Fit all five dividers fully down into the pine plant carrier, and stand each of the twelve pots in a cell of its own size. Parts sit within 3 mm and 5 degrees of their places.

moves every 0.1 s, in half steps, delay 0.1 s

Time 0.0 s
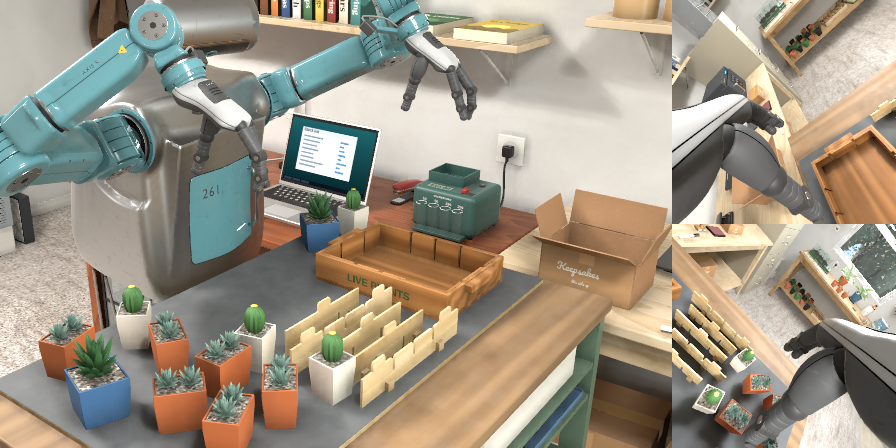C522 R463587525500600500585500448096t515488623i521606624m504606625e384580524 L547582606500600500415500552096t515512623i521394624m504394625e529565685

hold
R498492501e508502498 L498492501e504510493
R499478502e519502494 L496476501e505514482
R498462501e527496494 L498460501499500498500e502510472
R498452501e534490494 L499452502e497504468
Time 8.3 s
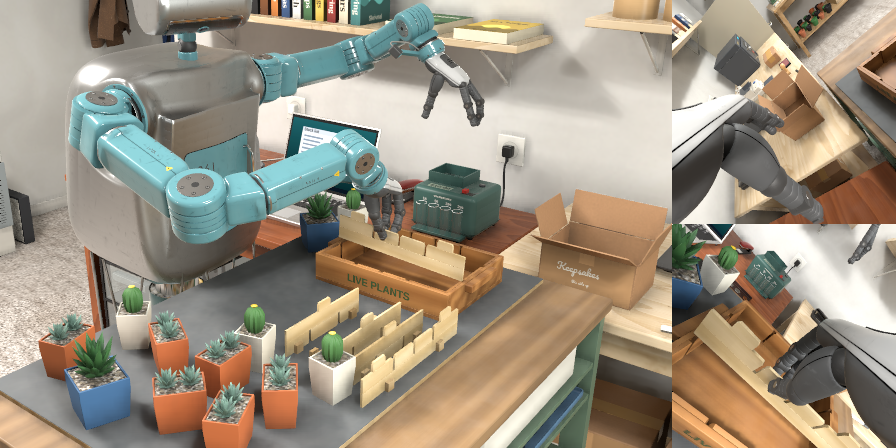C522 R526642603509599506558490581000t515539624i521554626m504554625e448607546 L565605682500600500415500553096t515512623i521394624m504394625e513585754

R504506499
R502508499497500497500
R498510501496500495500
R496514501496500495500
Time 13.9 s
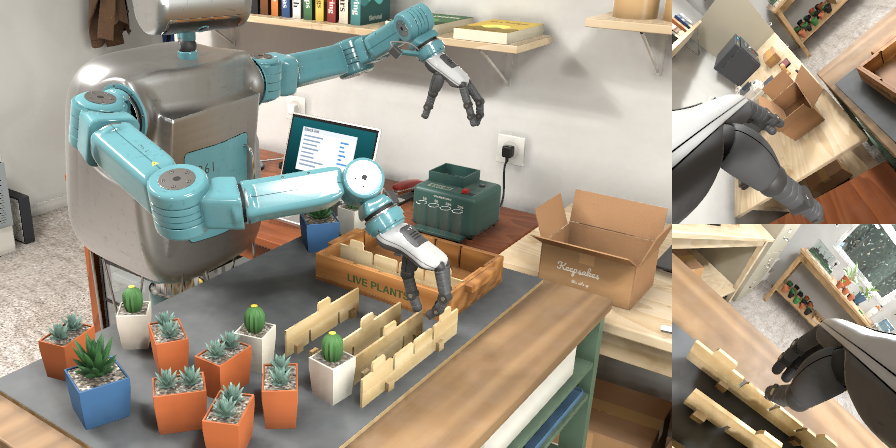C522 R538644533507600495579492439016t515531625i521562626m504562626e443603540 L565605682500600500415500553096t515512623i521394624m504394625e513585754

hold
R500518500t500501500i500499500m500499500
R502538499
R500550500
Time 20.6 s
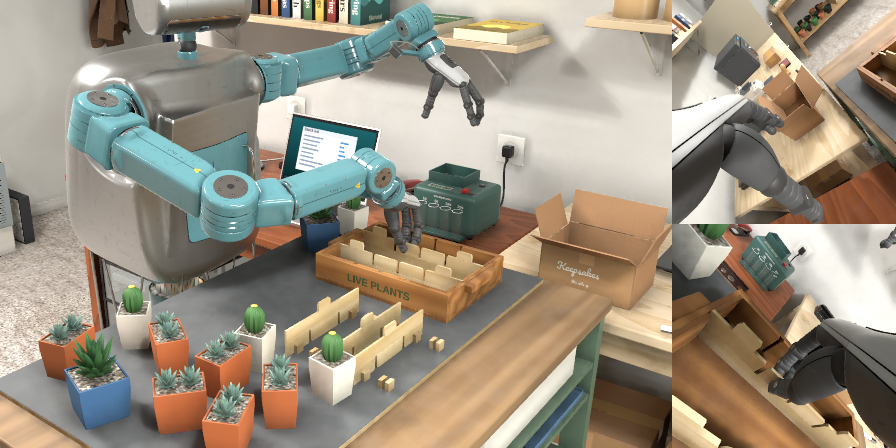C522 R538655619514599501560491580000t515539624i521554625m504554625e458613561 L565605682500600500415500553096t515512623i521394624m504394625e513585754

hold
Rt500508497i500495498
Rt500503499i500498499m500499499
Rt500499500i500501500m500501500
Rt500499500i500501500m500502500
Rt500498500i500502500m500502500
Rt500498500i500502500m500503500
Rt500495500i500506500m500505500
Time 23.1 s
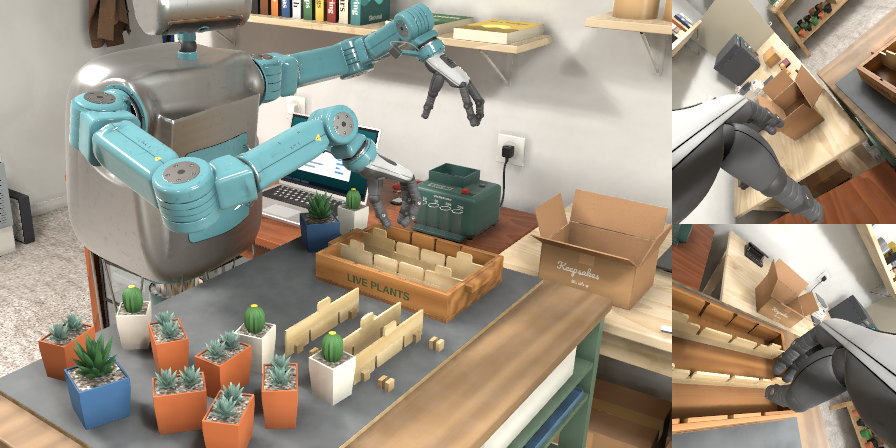C522 R527630584511599496597490522015t515532624i521562625m504562625e440601538 L565605682500600500415500553096t515512623i521394624m504394625e513585754

R472520398504560501500
R472524398502558501500
R472526398502558501500
R472528400504558499500e463506482
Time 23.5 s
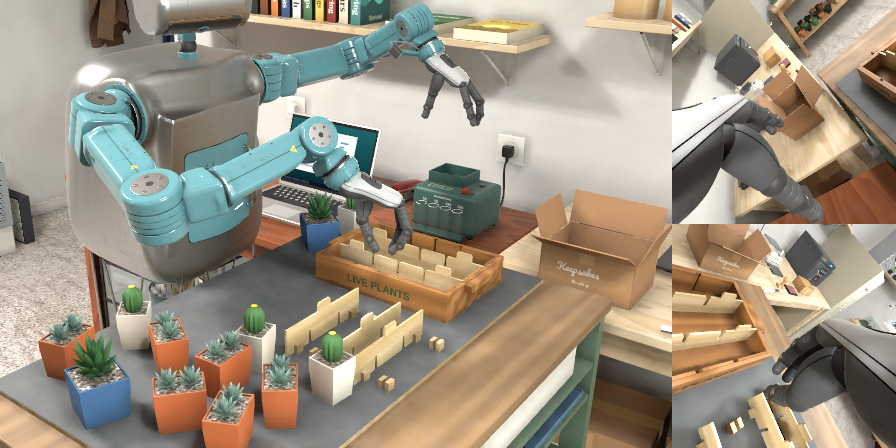C522 R521634562508600495597491479015t515532624i521562625m504562625e431604532 L565605682500600500415500553096t515512623i521394624m504394625e513585754

R475528409504554499500
R478524421502546499500
R485520442500534500500
R490514461500522500500
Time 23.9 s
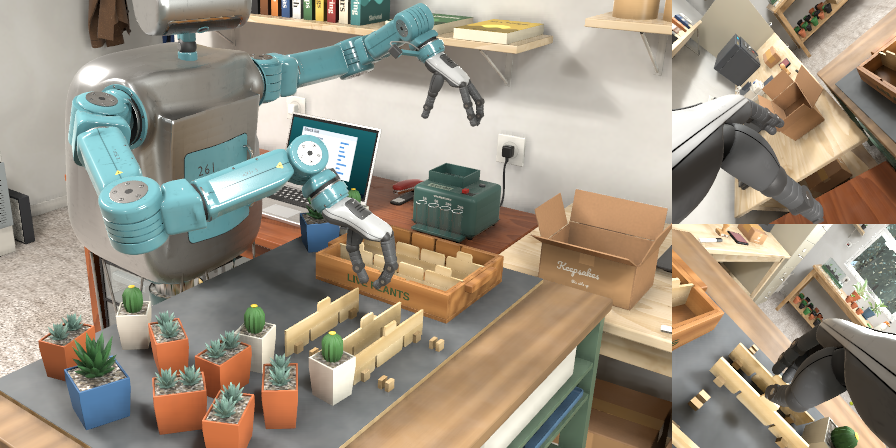C522 R516639544507600495583491445015t515532624i521562625m504562625e425606530 L565605682500600500415500553096t515512623i521394624m504394625e513585754

R494508481500512500500
R498502494
R500500500
hold
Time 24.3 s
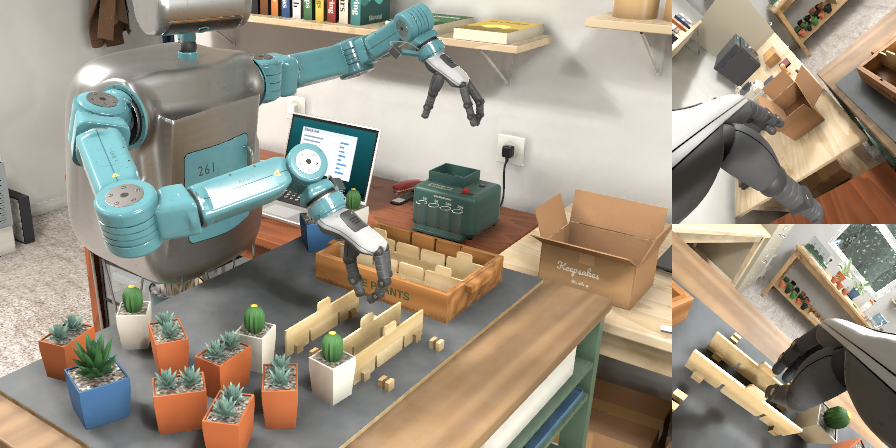C522 R515641540507600494578491439015t515532624i521562625m504562625e425606530 L565605682500600500415500553096t515512623i521394624m504394625e513585754

R501502502t500501500e497494503 Le497490503
R502518501500498500500t500505499i500498500m501499500
R502536501t500501500i500499500
R502550501500498500500
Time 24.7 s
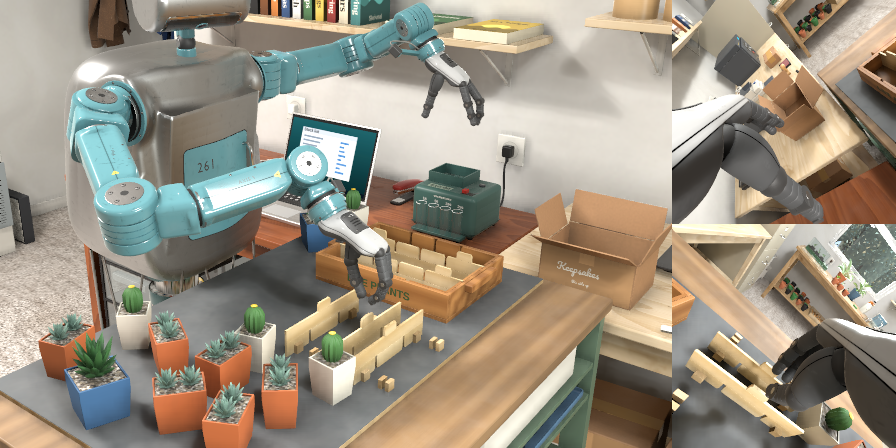C522 R515644541507600494579491439011t515535624i521560625m504561625e424607531 L565605682500600500415500553096t515512623i521394624m504394625e512584754

R502546499
R500540500
R500528500t500499500
R500516500
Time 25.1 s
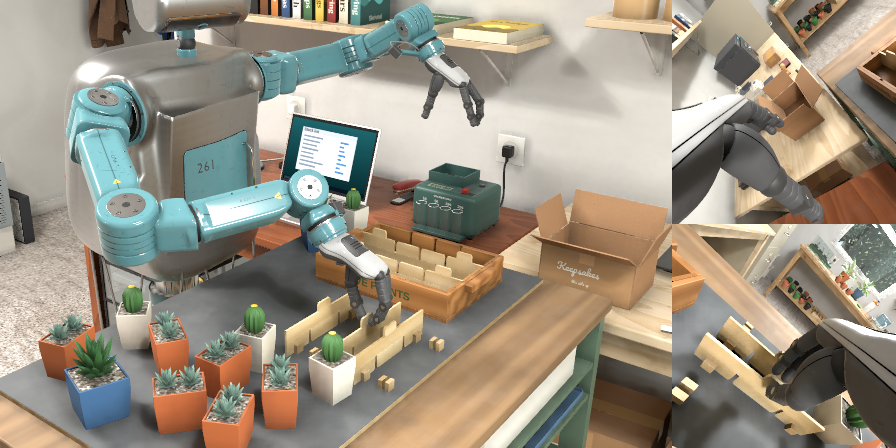C522 R516653541507600494579491440013t515533624i521561625m505561625e424611532 L565605682500600500415500553096t515512623i521394624m504394625e513584754

hold
hold
hold
Rt500504500i500496500m500496500
hold
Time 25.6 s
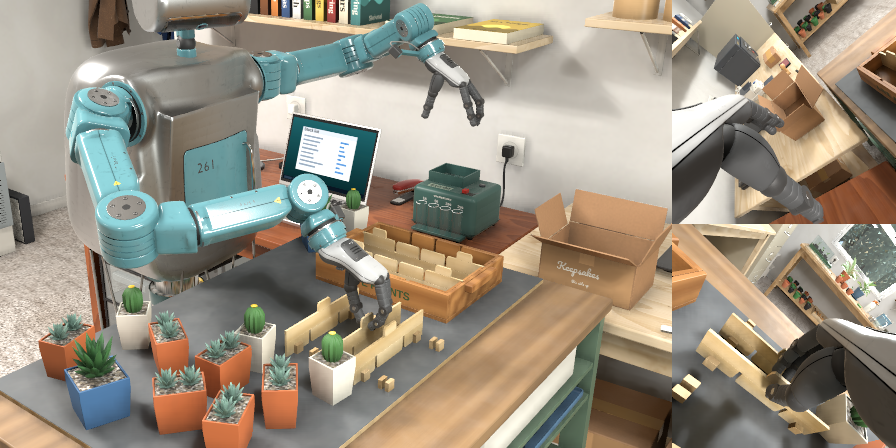C522 R516653541507600494579491440012t515534624i521560625m505560625e423611532 L565605682500600500415500553096t515512623i521394624m504394625e512584754

Rt500504500i500495500m500495500
Rt500504500i500495500m500495500
Rt500504500i500495500m500495500
Rt500502500i500495500m500495500
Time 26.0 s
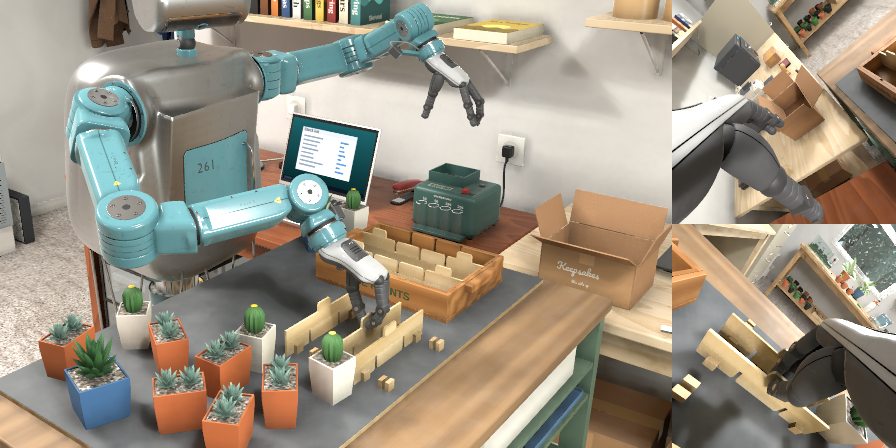C522 R516653541507600494579491440002t515538625i521554626m505554626e423611532 L565605682500600500415500553096t515512623i521394624m504394625e512584754

Rt500503499i500498499m500500499
Rt501508497i499496498m500499499
Rt501512495i499494497m500498498
Rt501511496
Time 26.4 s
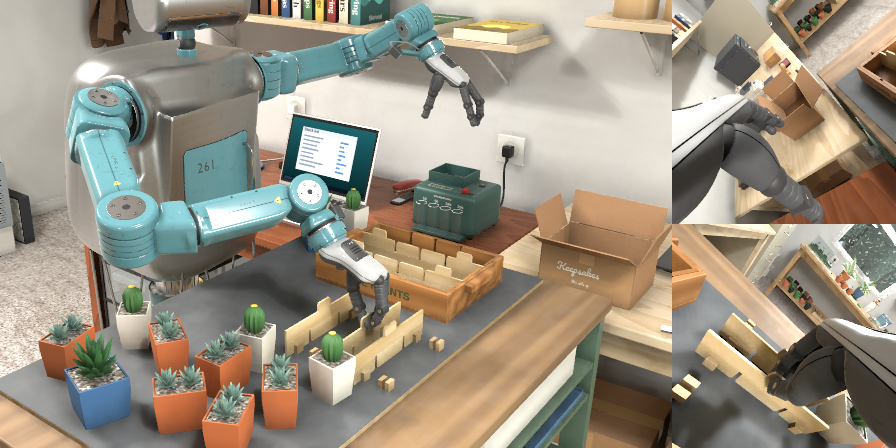C522 R515653540507600494579491440000t515539624i521554626m504554625e423611532 L565605682500600500415500553096t515512623i521394624m504394625e513584754

R500492500i500492497m500496498
R500482500
R501464502
R502448508
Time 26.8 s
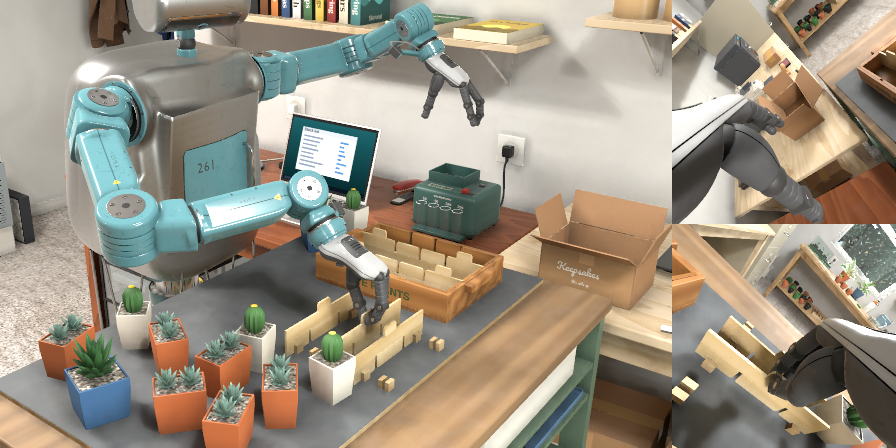C522 R515650541507600494579491440000t515539624i522553625m504554625e424610532 L565605682500600500415500553096t515512623i521394624m504394625e513584754

R506432525502500499500e518468499
R509418550e533462505
R511418578e551466516
R514434602502500499500e565476529
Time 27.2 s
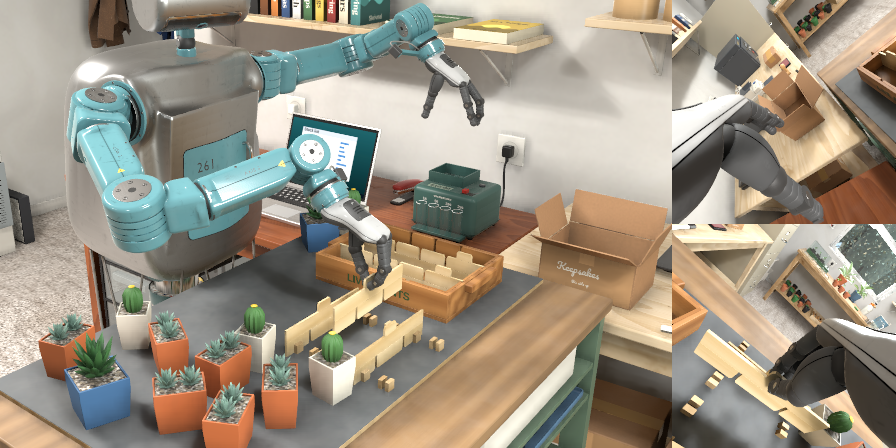C522 R517634550508600495579491439000t515539624i522553625m504554625e430603533 L565605682500600500415500553096t515512623i521394624m504394625e512584754

R518454616e573486541
R518472624502500499500e576492552
R519484626502500499500e575496563
R519494628502500499500e573498570
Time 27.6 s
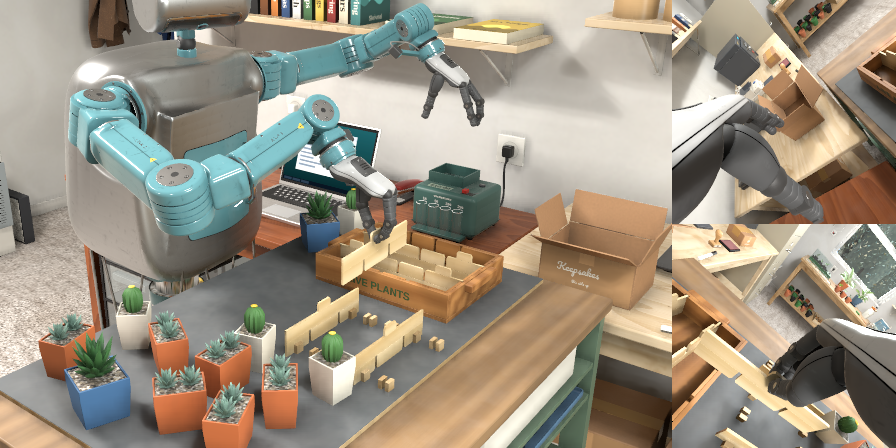C522 R521627576509600496579491439000t515539624i522553625m504554625e446601543 L565605682500600500415500553096t515512623i521394624m504394625e513584754

R519502628503500497500e569484571
R519510626e562460567
R515514614e555444567
R513516600502500499500e545464566
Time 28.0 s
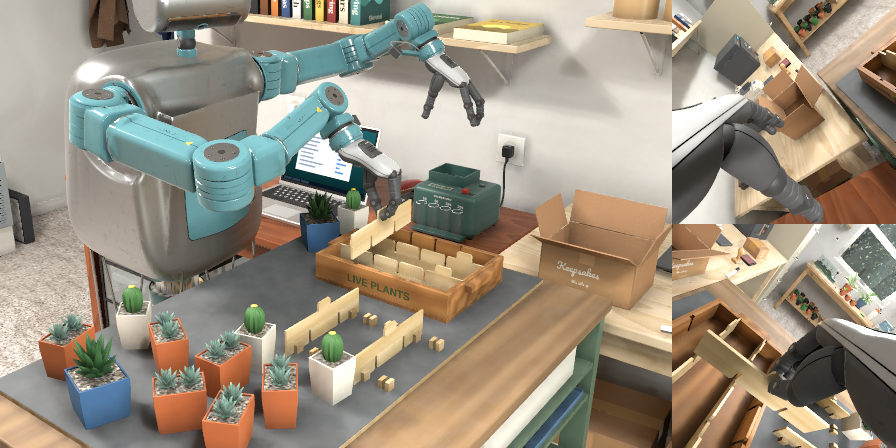C522 R525628602510599497579491439000t515539624i522553625m504554625e460594558 L565605682500600500415500553096t515512623i521394624m504394625e513584754

R511516578e532492557
R508514554e521498542
R505510532502500499500e511494524
R502504514
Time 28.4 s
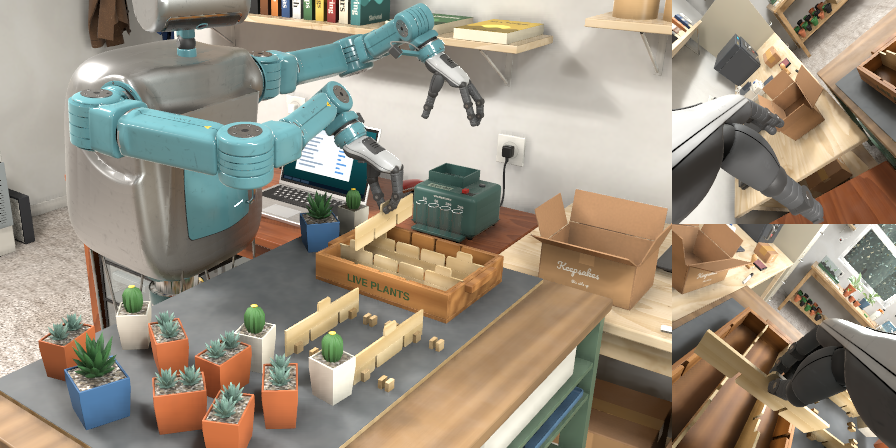C522 R527631615510599498579491439000t515539624i522553625m504554625e465592568 L565605682500600500415500553096t515512623i521394624m504394625e512584754

hold
hold
hold
R502514499499502498500e503492503
R502526499498504499500e503488503
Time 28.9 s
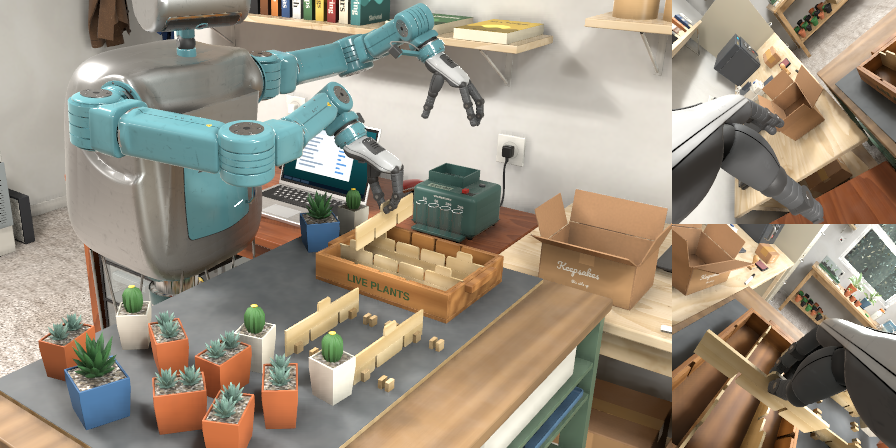C522 R527632615510599499579491439000t515539624i522553625m504554625e465591568 L565605682500600500415500553096t515512623i521394624m504394625e512584754

R499528498498504499500e501496504
R500522500
R500520500
R500518500
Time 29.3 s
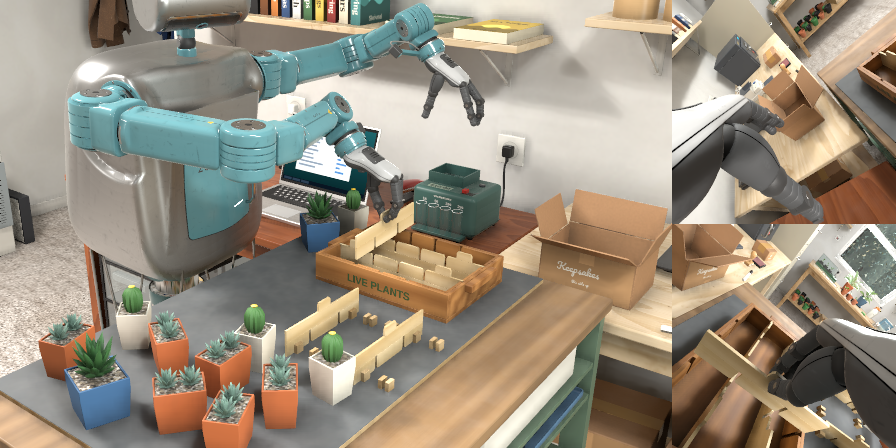C522 R527637615511599497577489437000t515539624i522553625m504554625e465592568 L565605682500600500415500553096t515512623i521394624m504394625e512584754

R499512498
R497506497
R498508499499500502500
R501510502495500504500
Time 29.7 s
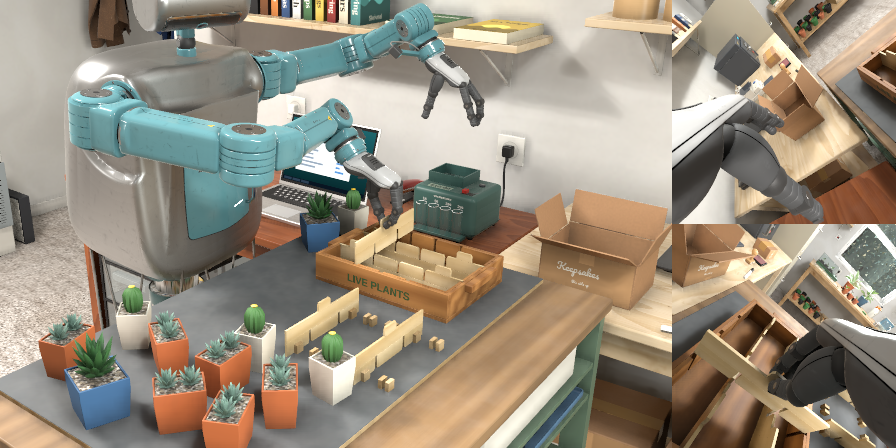C522 R527640614511599497577490437000t515539624i522553625m504554625e465593568 L565605682500600500415500553096t515512623i521394624m504394625e512584754

R504512505493500504500
R503512503495500504500e507510517
R502508501497500503500e502512508
hold
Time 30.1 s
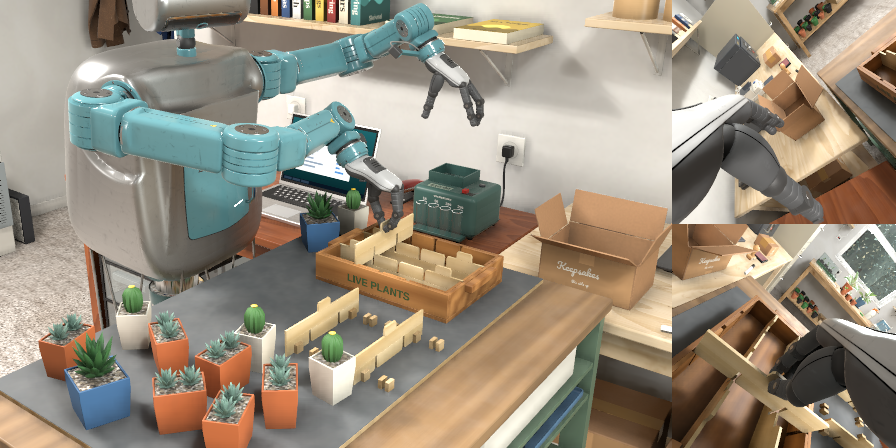C522 R527642615508599493577490438000t515539624i522553625m504554625e466595571 L565605682500600500415500552096t515512623i521394624m504394625e512584754

hold
hold
R499512504499500498500
R497526505497500497500
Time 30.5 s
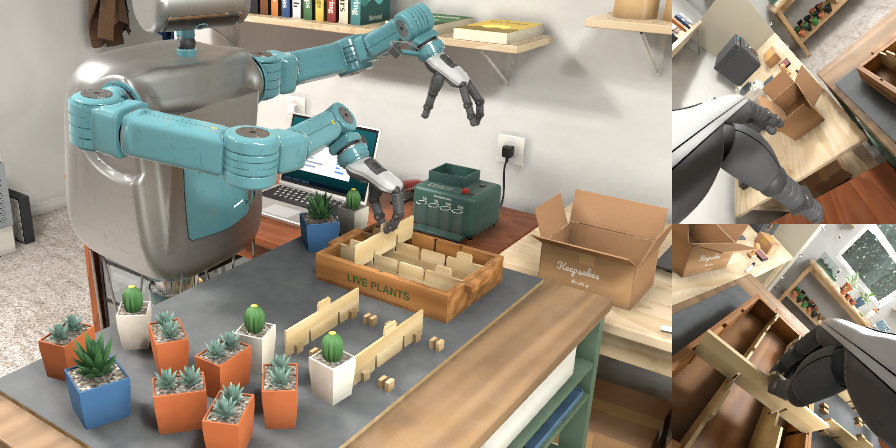C522 R528642615508599493577489438000t515539624i522553625m504554625e466595571 L565605682500600500415500553096t515512623i521394624m504394625e512584754

R497536505
R499536502
R500532500
R500524500
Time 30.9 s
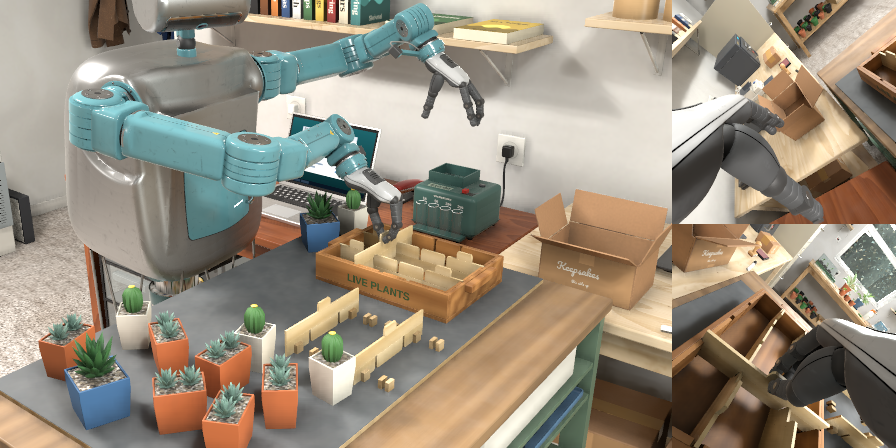C522 R527649616509599492577488438000t515539624i522553625m504554625e466599572 L565605682500600500415500553096t515512623i521394624m504394625e512584754

R500512500
R500504500e498510501
hold
hold
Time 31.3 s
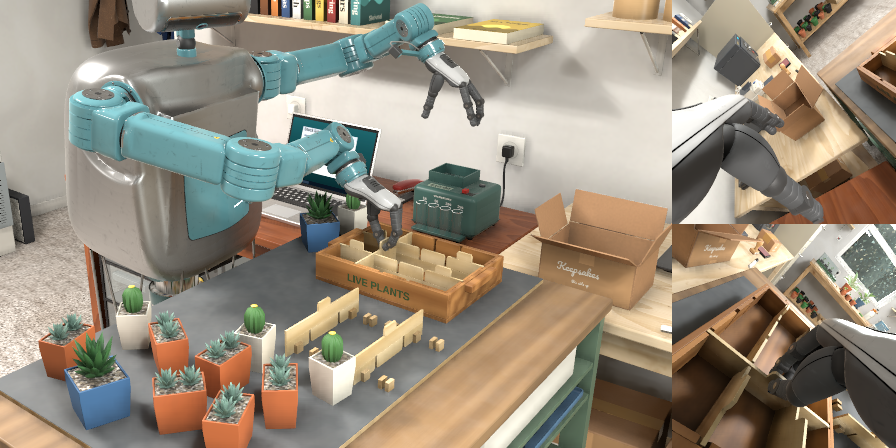C522 R527652616509599492577488438000t515539624i522553625m504554625e466601572 L565605682500600500415500553096t515512623i521394624m504394625e512584754

Rt501508498i499494498m500497499
Rt500503499i499498499m500499499
Rt500499500i500501500m500501500
Rt500499500i500501500m500501500
Rt500498500i501502500m500502500
Rt500498500i500502500m500503500
Rt500495500i500507500m500506500
hold
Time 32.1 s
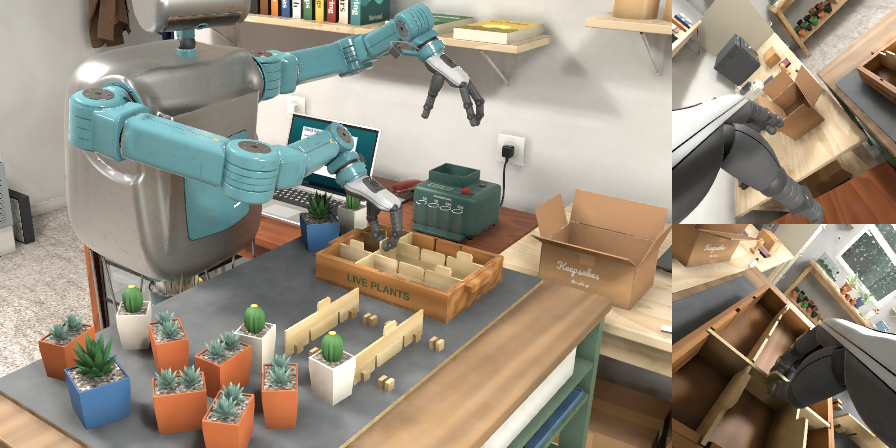C522 R527652616509599492577488438006t515536624i522556626m504557625e466601572 L565605682500600500415500553096t515512623i521394624m504394625e512584754

hold
Ri499502500
hold
hold
hold
